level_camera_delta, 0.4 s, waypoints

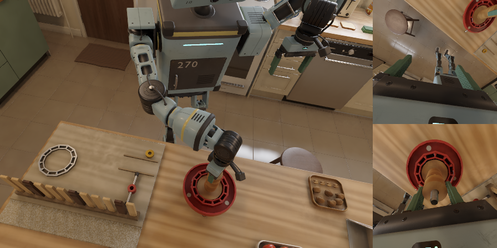R 183 784 369, 0 100 0, -64 0 -76, 53. L 411 491 652, 0 100 0, -98 0 -20, 110. Base. Camera 986, 7 79 61, 100 -9 0

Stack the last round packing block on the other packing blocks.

R500503500500500500523 L500501499500500500500
